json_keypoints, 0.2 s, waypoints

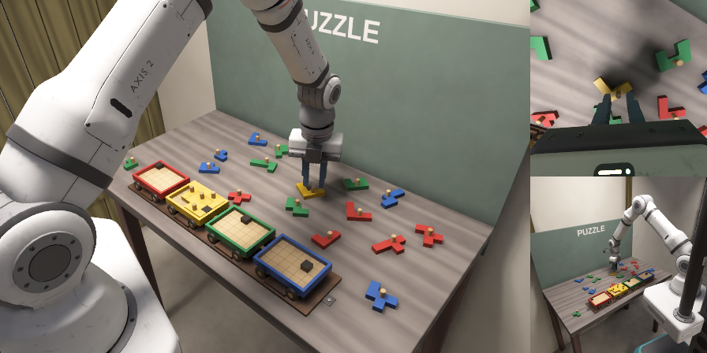R 596 168 43, -1 0 -100, 69 -73 -1, 25. Base. Camera 115 -399 589, 43 69 -58, 84 -55 -3
{"arm": {"points": [596.7, 167.2, 163.2, 580.5, 184.0, 43.4, 611.2, 151.4, 43.0]}, "base": [0.0, 0.0, 0.000]}

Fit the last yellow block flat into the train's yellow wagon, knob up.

{"arm": {"points": [596.2, 167.6, 163.3, 580.2, 184.4, 43.5, 611.0, 151.8, 43.2]}}
